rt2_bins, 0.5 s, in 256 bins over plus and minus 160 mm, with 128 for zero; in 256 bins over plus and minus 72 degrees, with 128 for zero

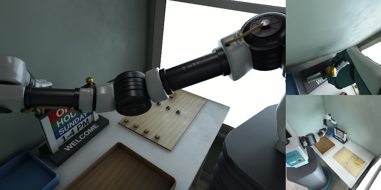R 447 -632 257, 0 0 -100, -55 -84 0, 23, tips 14 27 124, 23 65 125, 6 64 125, -10 43 57, -22 41 51. Base. Camera 478 -3 698, -49 -65 -58, -81 58 3

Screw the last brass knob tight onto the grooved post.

0 128 127 127 128 128 172 167 124 112 131 129 136 129 128 136 130 128 128 128 128 128 128 128 128 128
